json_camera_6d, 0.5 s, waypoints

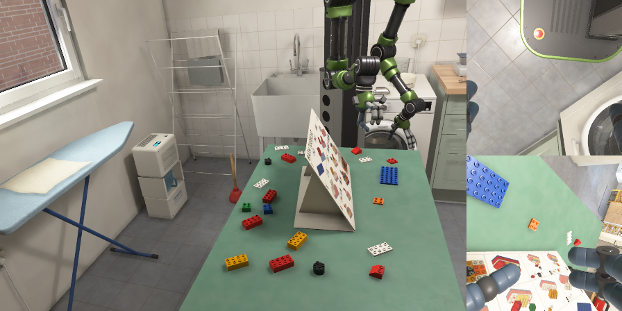R 513 -101 1293, 9 93 -35, 14 -36 -92, 42, tips 0 -30 129, 12 29 131, -12 29 131. L 942 -77 1965, 12 90 41, -44 -32 84, 126, tips 0 75 145, 12 -74 147, -12 -74 147. Base. Camera 1627, -11 -89 -44
{"right": {"position": [0.513, -0.101, 1.293], "rotation": [0.986, -0.037, 0.160, 0.136, -0.364, -0.921], "gripper": 0.042, "thumb": [0.000, -0.030, 0.129], "index": [0.012, 0.029, 0.131], "middle": [-0.012, 0.029, 0.131]}, "left": {"position": [0.942, -0.077, 1.965], "rotation": [-0.892, 0.280, -0.355, -0.436, -0.323, 0.840], "gripper": 0.126, "thumb": [0.000, 0.075, 0.145], "index": [0.012, -0.074, 0.147], "middle": [-0.012, -0.074, 0.147]}, "base": [0.000, 0.000, 0.000]}

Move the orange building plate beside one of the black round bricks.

{"right": {"position": [0.522, -0.061, 1.254], "rotation": [0.558, -0.011, 0.830, 0.822, -0.129, -0.554], "gripper": 0.041, "thumb": [0.000, -0.030, 0.129], "index": [0.012, 0.029, 0.130], "middle": [-0.012, 0.029, 0.131]}, "left": {"position": [0.943, -0.077, 1.965], "rotation": [-0.892, 0.281, -0.355, -0.436, -0.324, 0.839], "gripper": 0.126, "thumb": [0.000, 0.075, 0.145], "index": [0.012, -0.074, 0.147], "middle": [-0.012, -0.074, 0.147]}, "base": [0.000, 0.000, 0.000]}
